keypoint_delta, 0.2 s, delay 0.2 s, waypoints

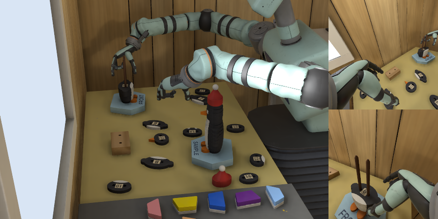R -173 687 1680, 12 78 -61, -98 0 -18, 49, tips 13 -3 104, 13 81 105, 5 36 61. L 11 583 1229, 3 86 50, 100 0 -5, 47, tips 13 1 105, 13 -80 106, 5 -37 62. Base. Camera 805, -1 45 89, 100 2 0

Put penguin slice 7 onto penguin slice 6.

R500499501495499498504499499t500500500i500500500m500500502 L500500500496500499505501498t500499500i500501500m500500500 B500499500
